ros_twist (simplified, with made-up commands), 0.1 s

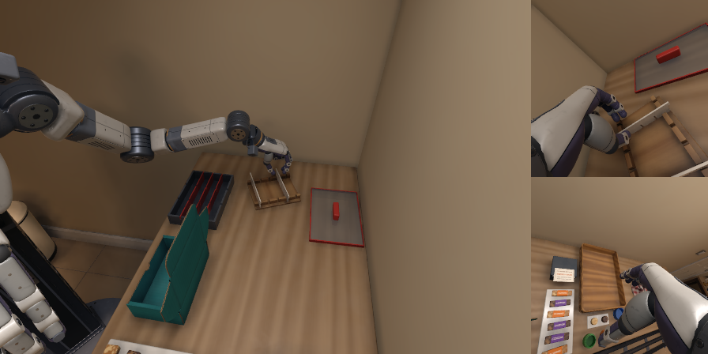R 514 91 456, 0 0 -100, 100 0 0, 96, tips 15 -12 123, 21 106 124, 4 106 125, -13 107 122, -28 104 102. L 304 748 84, 6 9 -99, -57 -82 -11, 22, tips 15 -28 124, 24 -65 125, 6 -66 126, -10 -40 66, -21 -39 59. Base. Camera 778 139 721, -50 57 -65, 75 66 0

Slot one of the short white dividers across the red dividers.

right_twist: {linear: {x: 0.000, y: 0.000, z: 0.000}, angular: {x: 0.00, y: 0.00, z: 0.00}}
right_gripper: {position: 0.096}
right_thumb: {thumb_x: 0.000, thumb_y: 0.000, thumb_z: 0.000}
right_index: {index_x: 0.000, index_y: 0.000, index_z: 0.000}
right_middle: {middle_x: 0.000, middle_y: 0.000, middle_z: 0.000}
right_ring: {ring_x: 0.000, ring_y: 0.000, ring_z: 0.000}
right_little: {little_x: 0.000, little_y: 0.000, little_z: 0.000}
left_twist: {linear: {x: 0.008, y: 0.014, z: -0.039}, angular: {x: 0.00, y: 0.00, z: 0.00}}
left_gripper: {position: 0.022}
left_thumb: {thumb_x: 0.000, thumb_y: 0.000, thumb_z: 0.000}
left_index: {index_x: 0.000, index_y: 0.000, index_z: 0.000}
left_middle: {middle_x: 0.000, middle_y: 0.000, middle_z: 0.000}
left_ring: {ring_x: 0.000, ring_y: 0.000, ring_z: 0.000}
left_little: {little_x: 0.000, little_y: 0.000, little_z: 0.000}
cmd_vel: {linear: {x: 0.000, y: 0.000}, angular: {z: 0.00}}
